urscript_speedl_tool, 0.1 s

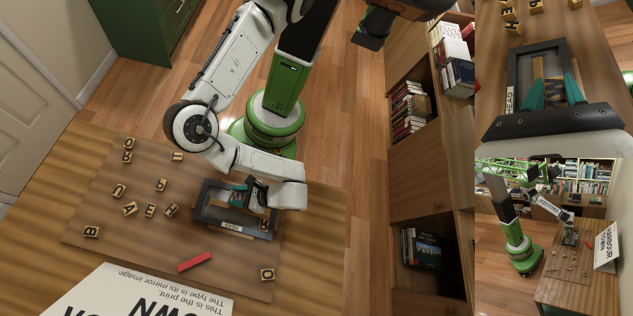R 31 747 191, -70 69 18, 25 0 97, 41. Base. Camera 794, 5 91 41, 100 -6 0

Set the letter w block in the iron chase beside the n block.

speedl(in_tool([0.000, 0.000, 0.000, 0.00, 0.00, 0.00]), a=5)
rq_move(171)
set_base([0.000, 0.000, 0.00])
